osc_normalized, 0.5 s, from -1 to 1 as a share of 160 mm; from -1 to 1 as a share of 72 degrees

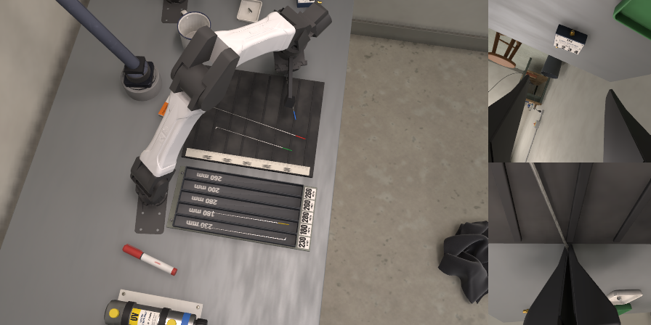R 377 45 7, -7 41 -91, -98 -18 0, 0. L 301 296 123, 72 -2 -70, -12 98 -15, 75. Camera 303 -595 1032, -2 35 -94, 100 4 -1

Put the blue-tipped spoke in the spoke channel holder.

[-0.090, -0.202, 0.289, -0.006, 0.005, -0.253, 1.00, 0.000, 0.000, 0.000, 0.000, 0.000, 0.000, -1.00]
